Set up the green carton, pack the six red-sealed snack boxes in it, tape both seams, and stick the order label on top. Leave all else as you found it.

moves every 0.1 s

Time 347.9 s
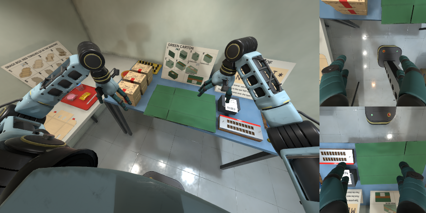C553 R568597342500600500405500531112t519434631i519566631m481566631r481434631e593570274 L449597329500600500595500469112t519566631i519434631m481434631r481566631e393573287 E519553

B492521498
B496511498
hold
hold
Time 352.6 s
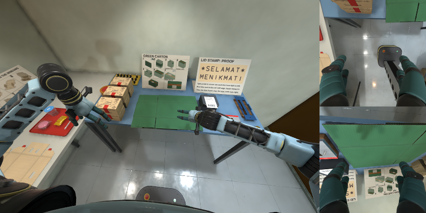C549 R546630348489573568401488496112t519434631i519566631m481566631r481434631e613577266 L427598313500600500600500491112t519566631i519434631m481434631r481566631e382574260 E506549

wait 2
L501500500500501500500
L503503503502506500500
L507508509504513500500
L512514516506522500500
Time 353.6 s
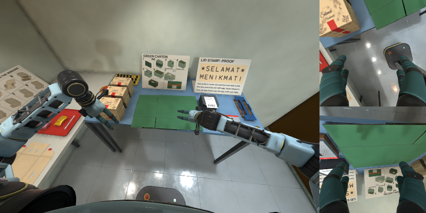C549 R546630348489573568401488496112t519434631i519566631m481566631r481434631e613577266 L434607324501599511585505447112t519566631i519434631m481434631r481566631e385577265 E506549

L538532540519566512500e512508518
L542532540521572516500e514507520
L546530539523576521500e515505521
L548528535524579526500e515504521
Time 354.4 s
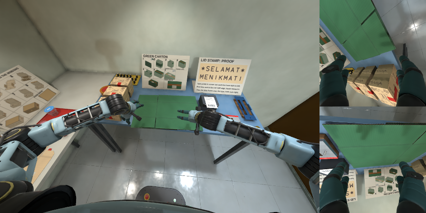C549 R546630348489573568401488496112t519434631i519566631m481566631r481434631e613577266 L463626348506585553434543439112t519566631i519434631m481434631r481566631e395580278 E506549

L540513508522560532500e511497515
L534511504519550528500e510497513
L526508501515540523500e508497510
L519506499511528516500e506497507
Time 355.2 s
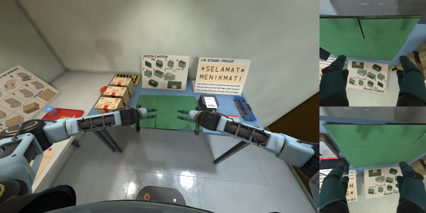C549 R546630348489573568401488496112t519434631i519566631m481566631r481434631e613577266 L478630351518573566402512513112t519566631i519434631m481434631r481566631e399579284 E506549

hold
hold
hold
L500499498
hold
hold
L500499498
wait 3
R511513495503497500500 L489513498
R521526491505495501500 L479526498
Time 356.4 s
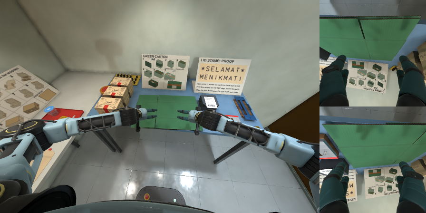C549 R546631348488572568401488496112t519434631i519566631m481566631r481434631e614577265 L477631351518573566402512513112t519566631i519434631m481434631r481566631e399579284 E506549

R531537487507493501500 L471537497
R533539486508492501500 L469539496
R531539487508492501500 L470539496
R527537488507493500500 L473537497
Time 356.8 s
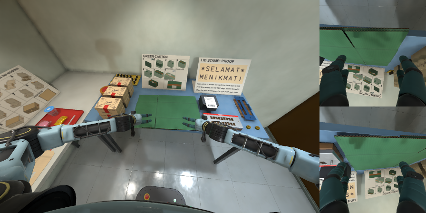C549 R556643344481566573402487486112t519434631i519566631m481566631r481434631e618579256 L468643350518573566402512513112t519566631i519434631m481434631r481566631e394580278 E506549

R521534491505495500500 L479534498
R515530493503496500500 L485530498
R509526496 L491526498
R505522497501499500500 L495522498
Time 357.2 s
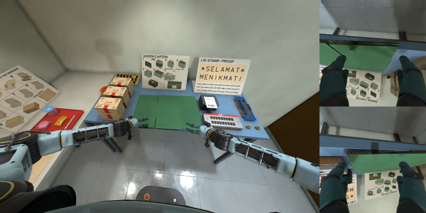C549 R562654342477563574403488480112t519434631i519566631m481566631r481434631e619582251 L462654350518573566402512513112t519566631i519434631m481434631r481566631e394583275 E506549

R500515498 L501514499
R496507499 L505507499
R493502499 L508502499
R493501499 L509500499
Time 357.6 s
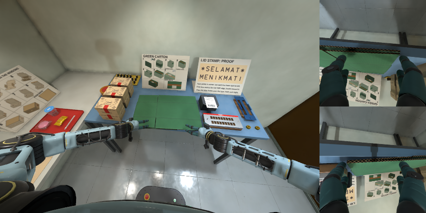C549 R562658342477562575403488480112t519434631i519566631m481566631r481433631e617584251 L463658350518573566402512513112t519566631i519434631m481434631r481566631e395585276 E506549

R495500500
R497499498 L503499497
R496499488 L500499489500501500500
R495499476500501500500 L498499479t500498501
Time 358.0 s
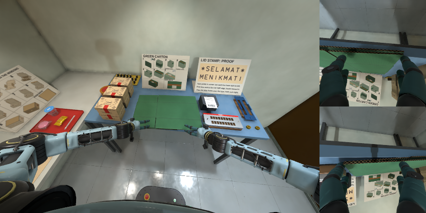C549 R560658341477562575403488480112t519433631i519566631m481566631r481434631e617585251 L465658349518573566402512513112t518568630i519434631m481434631r481566631e396585275 E506549

R494499466t500502501 L496500471500501500500t500497501
R494499463500502500500 L495500467500501500500
R494499463 L495500467500502499500
R494499464500502500500t500503501 L495500468500502499500t501497501
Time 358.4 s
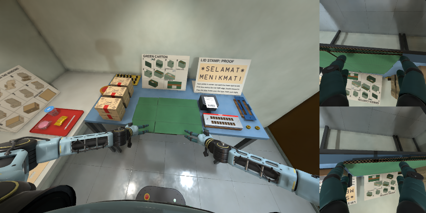C549 R559658330479563575402488482112t519433631i519566631m481566631r481434631e619584245 L463658340519573566402512515112t518567631i519434631m481434631r481566631e392584271 E506549

R493500464 L495500468e489493488
R494499465500502501500t500503501 L495500470500501500500
R495500474t500503501 L497500478
hold
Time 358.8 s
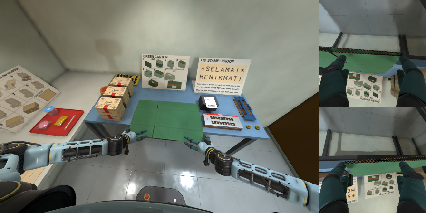C549 R557657319480563575402488484112t519434631i519566631m481566631r481434631e621584239 L462658330520573566402512516112t519565631i519434631m481434631r481566631e389582267 E506549

R499500495 L499500496
Rt500499500 Lt500501500
hold
hold
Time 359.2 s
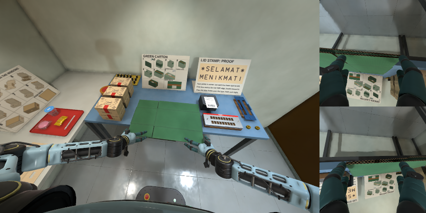C549 R557658318480563575402487484112t519435631i519566631m481566631r481434631e621584239 L462658329520573566402512516112t519565631i519434631m481434631r481566631e388582267 E506549

R502496499501502500500 L496496507500502500500
R504492498501503499500t500502500i500498500m500498500r500502500 L492491515500504500500t500498500i500502500m500502500r500498500
R502481488501503498500t500506502i500491503m500491503r500510503 L492480516500505500500t500494502i500509503m500509503r500491503
R498473479502502496500t500504500i500496500m500496500r500505500 L495471510499507501500t500498500i500503500m500503500r500497500
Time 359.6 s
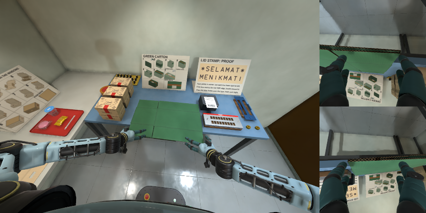C549 R558655318482562576402488487111t519436632i519564632m481564632r481436631e622582238 L460656333522573565403512520111t519564632i519436631m481436632r481564632e387580267 E506549

R489476475506499489500t500503499i500496499m500496499r500504499 L501471506498512505500t500493502i500511503m500511503r500489503
R482487479511496481500t500507499i500493499m500493499r500507499e494513501 L506478506496518509500t500501499i500499499m500499499r500501499
R477498485514493474500t500504500i500499500m500499500r500501500 L510487508494524512500t500498500i500504501m500504501r500496501
R475504490516492471500t500508501i500487502m500487502r500514502 L511492511493527514500t500504498i500495498m500495498r500505498
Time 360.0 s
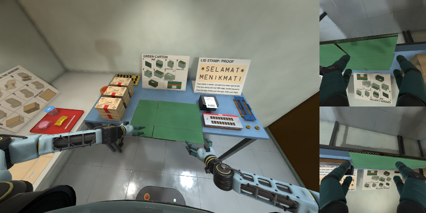C549 R553649311490557581402507483098t519443632i519557632m481557632r481443631e621584238 L461648335526577558407505536103t519561632i519441633m481441633r481559633e386574270 E506549

R474507492517492470500t500508500i500492500m500492500r500509500 L512494511493528514500t500502499
R473507491518492469500t500502500i500495500m500495500r500505500 L513495511493529515500t500501499i500497499m500497499r500503499
R473508491518492469500t500510500i500486500m500486500r500514500 L513495510492529515500m500498499r500502499
R473509491518492469500t500506499i500496499m500496499r500505499 L513496510492529515500
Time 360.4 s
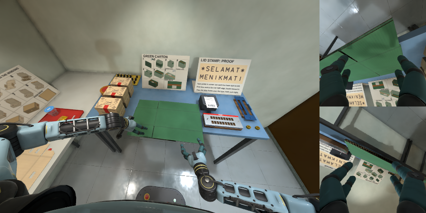C549 R545651308499542591413544479084t519449632i519549632m481549632r481452632e612596239 L465647339529586542423495564107t519562631i519438632m481438632r481562632e389571277 E506549

R473512494517492469500t500509499i500492499m500492499r500508499 L513499510492529514500
R473514496517492469500t500509499i500493499m500493499r500508499 L513502510491530514500t500499500m500501500r500499500
R473516499517492469500t500511500i500491499m500491499r500510499 L513506511491530515500t499500500i500500499m500501500r500499500
R473518500517492469500t500512500i500489500m500489500r500511500e463523512 L514508511490530515500
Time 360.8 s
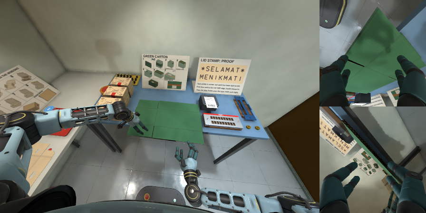C549 R537655307502522598436575484062t519461631i519539632m481539632r481462631e601606240 L469647342525594523450492586106t519561631i519438632m481438631r481562631e397569287 E506549

R473519502517492470500t500512500i500488500m500488500r500512500 L514510511490529515500t500501500
R473520504517492469500t500512500i500488500m500488500r500512500 L514511510490529514500
R474520504517492469500t500511500i500488500m500488500r500511500 L514511510490529514500e547501528
R474521504516492469500t500506499i500491498m500491498r500509498 L514512510490529514500
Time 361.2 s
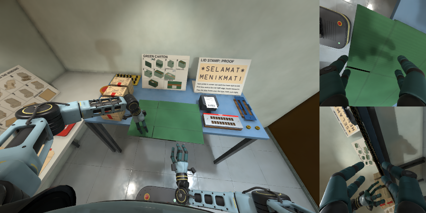C549 R527662308497501600467594498034t519476631i519526632m481526632r481475631e588613244 L473651345514599505482498598107t519562631i519438631m481439631r481561631e410570297 E506549

R476520504515492472500t500513496i500480494m500480494r500520494 L513513509491527513500t500499500
R478519506513493476500t500505500i500494500m500494500r500505500 L512515508493523511500i500502501m500501500r500499500
R484516508509495483500r500502501 L508517504498516508500i500501500m500500499
R489513511t500499501i500500501m500500501r500499501 L504519502502509504500m500500499
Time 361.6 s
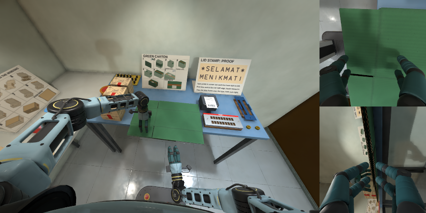C549 R520668310487486598495599513015t519484630i519515630m481515630r481486630e575617246 L477656348501600493509507599106t519561631i519439631m481439631r481561631e425572302 E506549

R494509511t500509497i500485495m500485495r500514495 L501518499507504501500m500499500
R496506511t500503499i500495499m500495499r500505499 L500514498510501499500r500501500
R498504511t500508498i500489496m500489496r500511496 L500510498512500499500
R498502512t500495502i500508503m500508503r500491503 L500510498511500499500
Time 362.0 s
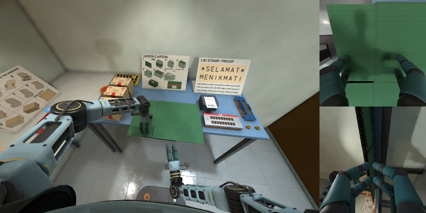C549 R518670314486486598498599514003t519489629i519508628m481508628r481492628e570617248 L477661349501600503513497599106t519561631i519439631m481438631r481561631e425574302 E506549

R499501514 L500508498508500499500m500501500
R500500517r500491503
R501500518 Li500500501m500502501
R502500519 Lm500503501
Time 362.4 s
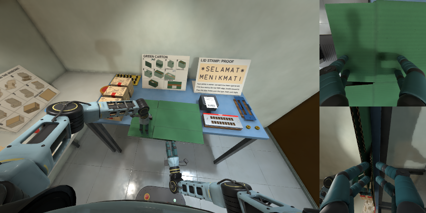C549 R518671320486486598498599514015t519484631i519515631m481515631r481485631e568617251 L477662349502600510513490599106t519561631i519439631m481437630r481561631e422574301 E506549

R502499520
R501499519
R501499514t500499501 Lm500503501r500501499
R500499508t500503501i500495500m500495500r500504500
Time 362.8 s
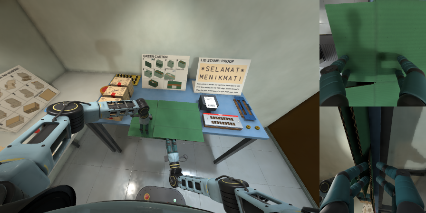C549 R518671325486486598497599514014t519485630i519515631m481515631r481484631e565616253 L477662349502600509512491599106t519561631i519439632m481439631r481562631e422574301 E506549

Lm500502501
Rt500498500r500504500
Rt500497500i500495500m500495500r500504500 Lr500499501
Ri500495500m500495500r500504500 Lr500498501
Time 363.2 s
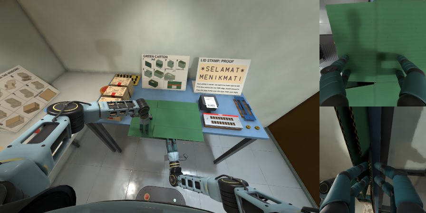C549 R518670326486486598497599514009t519486631i519511631m481511631r481488631e565616253 L477662349502600509512491599106t519562631i519440632m481439631r481563630e422574301 E506549

R500500500500500499500i500495500m500495500r500499500 Li500499499
Ri500495500m500495500r500499500 Lr500497501
Rt500507498i500490495m500490495r500512495 Lm500501501
Rt500515493i500479487m500479487r500525487 Lt499499501r500497502
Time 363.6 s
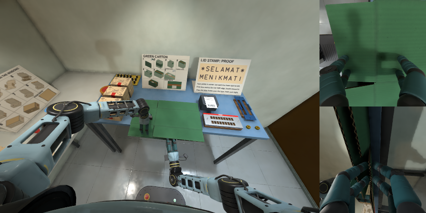C549 R518670326486486598498599514002t519486631i519504631m481505631r481488631e565616253 L477662349502600509512491599106t519562631i519439631m481439631r481563630e422574301 E506549

Rt500521489i500473480m500473480r500533480 Li500499500
R500500500i500475482 Li500499500r500497502
Rt500517491r500530481 Lr500496501
Lt500499500r500496501
Li500502501m500502501r500497501
Lt500496501i500508502m500507502r500493502
L499500497t500497501i500507502
L498492495t500499500i500503501m500503501r500497501
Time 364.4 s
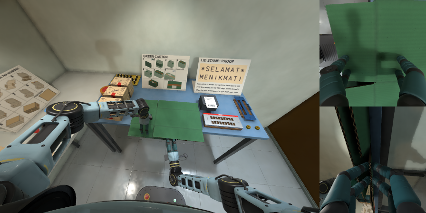C549 R518670326486486598498599514000t519489629i519502629m481504630r481490630e565616253 L477662349502600510512490599103t518560632i519441632m481440632r481562631e422574301 E506549

L498484493t500505500i500495500m500496500r500503501
L498477492t500507499i500491499m500493499r500506499
R500499499 L500476486506502499500t500495499i500502499m500502499r500492499
R500497499 L503481474516507496500t500489499i500510499m500510499r500490499e471487491
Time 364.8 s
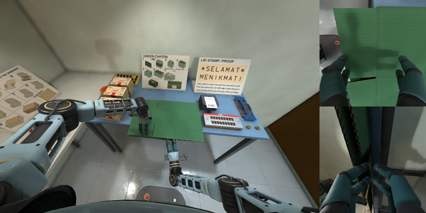C549 R518670326486486598498599514000t519489629i519502629m481503629r481490630e566616253 L477656346502599511513489599111t518564631i519437632m481437632r481563632e418571300 E506549

R500495499 L505486463525511494500i500511499r500490499
R500493499 L508489456531514492500t500489499i500510499m500510499r500490499
R500493499 L510492454533514490500t500487501i500511500m500511500r500489500
R501494500 L513494456533513489500t500487500i500512500m500512500r500488500
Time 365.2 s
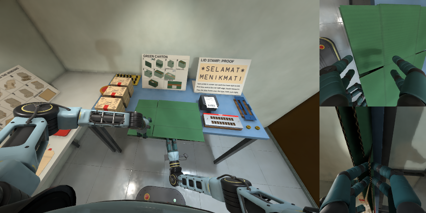C549 R518669326486486598498599514000t519489629i519502629m481503629r481490630e568616253 L479652335511591541524458587081t518548631i519450631m481450631r481549631e406569294 E506549

R501495500 L515498459534511488500t500487500i500512500m500512500r500488500
R501496500 L518503463534508488500t500488500i500512500m500512500r500488500
R500497499 L521508466535505487500t500488500i500512500m500512500r500488500
L524513469536503486500t500488500i500512500m500512500r500488500
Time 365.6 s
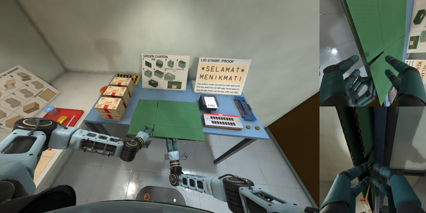C549 R518667326486486598498599514000t519489629i519502629m481503629r481490630e570615253 L484652324526567569525426563052t518533631i519464631m481464631r481536631e402580286 E506549

L526515475533502486500t500495500i500512500m500512500r500489500
L527514485528501488500t500495500i500505500m500505500r500495500
Ri500476483m500475483r500531480 L525512497521501491500i500505500m500505500r500495500
L521508509513500494500t500494499i500507498m500507498r500493498
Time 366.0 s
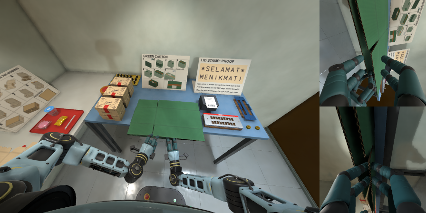C549 R518667326486486598498599514000t519489629i519502629m481503629r481490630e570615253 L493655319535537586514407534036t518525631i519473631m481473631r481527631e410594282 E506549

L516506517507500497500t500499500i500501500m500501500r500499500
L511502521i500501500m500501500r500499500
L508501522
L506500522e507495509
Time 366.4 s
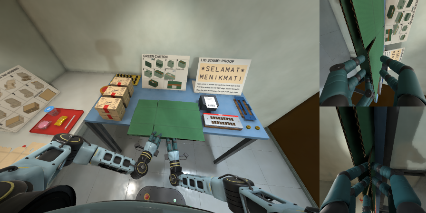C549 R518667326486486598498599514000t519489629i519502629m481503629r481490630e570615253 L497657325536531588512405529032t518524631i519476631m481476631r481524631e415597283 E506549

L504499518
L503499511
Lt500495500i500505500m500505500r500495500
hold
